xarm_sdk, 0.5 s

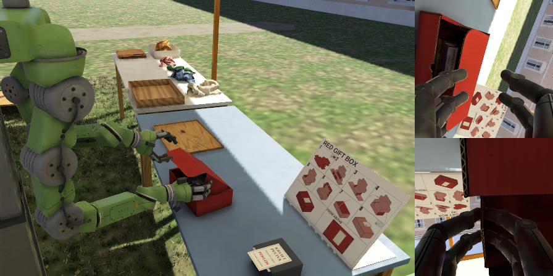R 543 -120 127, 99 1 -13, -1 100 0, 0, tips 18 -7 145, 18 5 144, -18 6 145, -18 -6 145. L 451 27 240, 87 9 -48, 45 25 86, 45, tips 19 30 147, 18 -30 146, -18 -30 146, -18 30 146. Base. Camera -2 -1006 848, 46 77 -45, 86 -50 3
right.set_servo_cartesian([543.0, -120.1, 127.3, 177.9, 82.8, 178.6])
right.set_gripper_position(0)
right.move_thumb(18.2, -7.3, 145.4)
right.move_index(18.4, 4.5, 144.4)
right.move_middle(-18.4, 5.8, 145.4)
right.move_ring(-18.4, -6.1, 145.1)
left.set_servo_cartesian([451.4, 27.1, 239.8, 119.3, 10.0, 101.5])
left.set_gripper_position(300)
left.move_thumb(18.6, 30.2, 146.8)
left.move_index(18.4, -30.3, 146.4)
left.move_middle(-18.4, -30.0, 146.4)
left.move_ring(-18.4, 30.2, 146.4)
base.move(0.0, 0.0, 0.0)

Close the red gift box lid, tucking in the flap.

right.set_servo_cartesian([543.3, -120.1, 126.4, 181.6, 82.8, 182.5])
right.move_thumb(18.4, 23.1, 124.8)
right.move_index(19.4, -35.5, 112.5)
right.move_middle(-18.4, -34.2, 113.5)
right.move_ring(-18.4, 34.5, 113.6)
left.set_servo_cartesian([497.2, -7.2, 212.2, 124.8, 0.3, 90.8])
left.set_gripper_position(302)
left.move_thumb(18.6, 30.3, 146.8)
left.move_index(18.4, -30.0, 146.3)
left.move_middle(-18.4, -29.9, 146.4)
left.move_ring(-18.4, 30.2, 146.3)
base.move(0.0, -0.1, 0.0)
